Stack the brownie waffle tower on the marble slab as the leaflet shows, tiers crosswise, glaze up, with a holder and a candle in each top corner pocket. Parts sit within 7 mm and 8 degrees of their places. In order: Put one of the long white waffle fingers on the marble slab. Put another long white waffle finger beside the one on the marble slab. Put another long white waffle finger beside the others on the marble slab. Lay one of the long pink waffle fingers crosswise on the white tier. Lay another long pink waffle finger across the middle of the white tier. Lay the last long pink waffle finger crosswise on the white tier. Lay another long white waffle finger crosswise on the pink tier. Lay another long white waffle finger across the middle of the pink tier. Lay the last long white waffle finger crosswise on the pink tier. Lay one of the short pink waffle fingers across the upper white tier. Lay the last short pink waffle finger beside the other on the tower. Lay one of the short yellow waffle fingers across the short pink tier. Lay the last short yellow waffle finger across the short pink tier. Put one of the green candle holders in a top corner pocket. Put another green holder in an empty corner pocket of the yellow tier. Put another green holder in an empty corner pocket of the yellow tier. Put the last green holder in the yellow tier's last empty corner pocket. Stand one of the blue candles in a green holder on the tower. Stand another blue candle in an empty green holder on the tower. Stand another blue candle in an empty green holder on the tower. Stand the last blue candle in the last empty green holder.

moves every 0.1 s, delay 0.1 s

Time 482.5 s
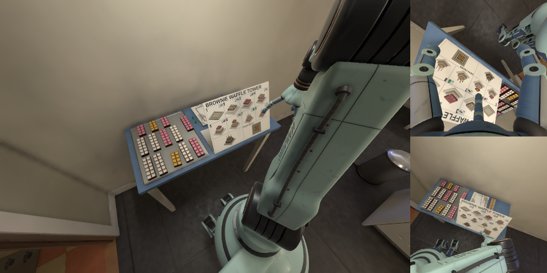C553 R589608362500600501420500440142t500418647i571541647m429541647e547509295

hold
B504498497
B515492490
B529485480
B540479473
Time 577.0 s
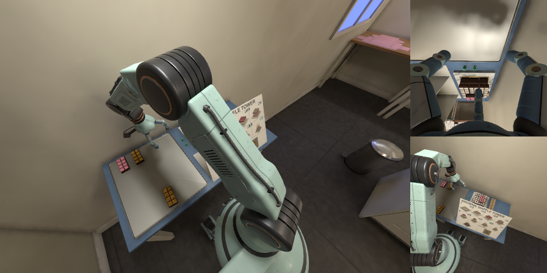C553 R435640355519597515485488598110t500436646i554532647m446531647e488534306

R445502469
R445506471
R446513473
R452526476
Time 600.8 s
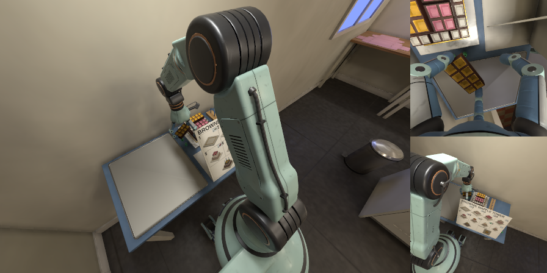C553 R479634362515598488494489401093t500442647i544526647m453528646e509522309

R542501541499521497500t500503500
R538504535499519497500
R527509525500515498500
R515509514500509498500
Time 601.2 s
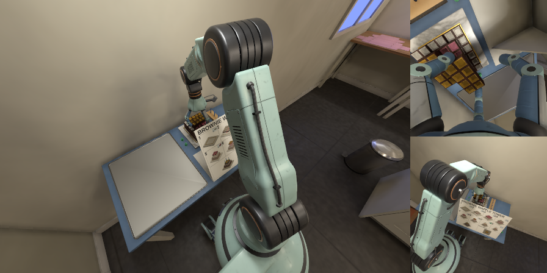C553 R496636378514597482464488407092t500443647i543525647m452528646e515528320

R506505505
hold
R500500500501500500500
hold
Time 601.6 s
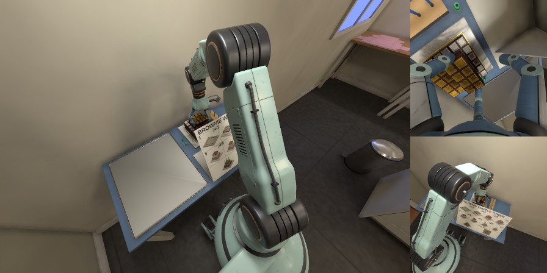C553 R499638381514597481459488410092t500444647i543525647m452527646e516530324

hold
R500505500500499500500
R500511500
R499512501500499500500
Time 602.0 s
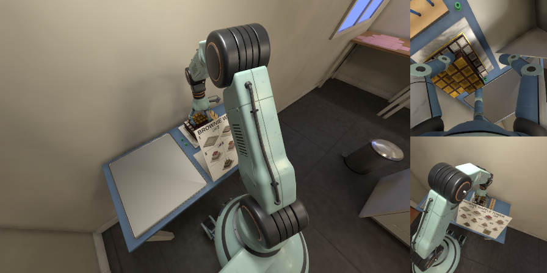C553 R499639381514597481460488409091t500444647i543525647m453527646e516531324

R498510502
R498508502
R499505501
R500502500
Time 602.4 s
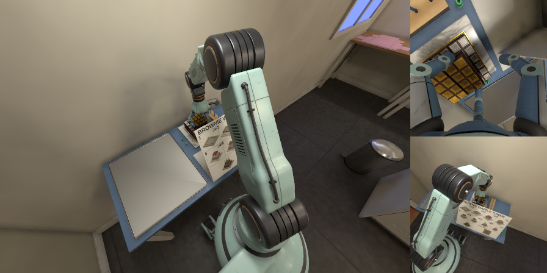C553 R498643382514597481460488409091t500444647i543525647m453527646e515533326

R500501500
hold
hold
hold
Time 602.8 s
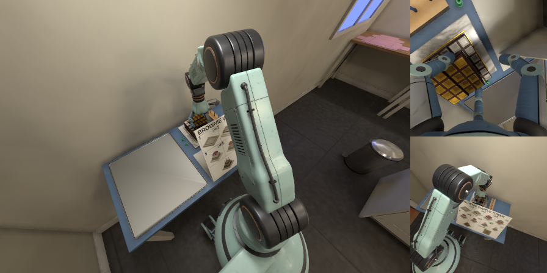C553 R498644382514597482460489409091t500444647i543525647m453527646e515533326

Rt500501500m501499500
Rt500499500i501501500m499501500
Rt500496500i503502500m497502500
Rt500494500i505503500m495503500
Rt500491500i511506500m493504500
Rt500496500
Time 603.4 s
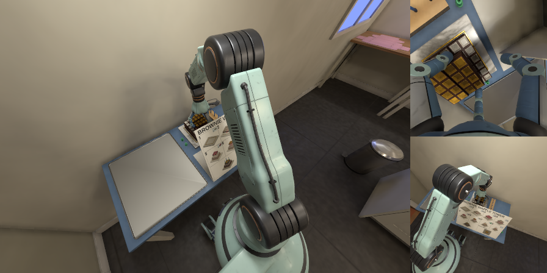C553 R498644382514597482460489409100t500439647i547527647m449529646e515533326

hold
hold
hold
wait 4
R503488502
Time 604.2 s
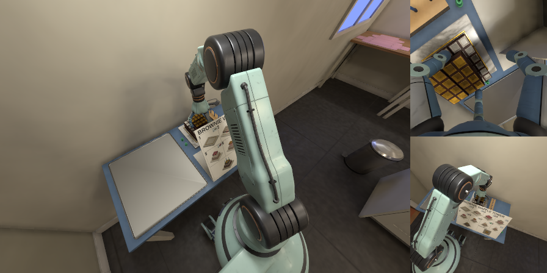C553 R498644382514597482460489409111t500436647i555531647m445532646e515533326

R509479505500501501500t500509500i495497500m506496500
R525483517501504501500t500515500i490494500m511493500
R542492529501506502500i490494500m511494500
R551498535501506502500t500506500i490494500m511494500
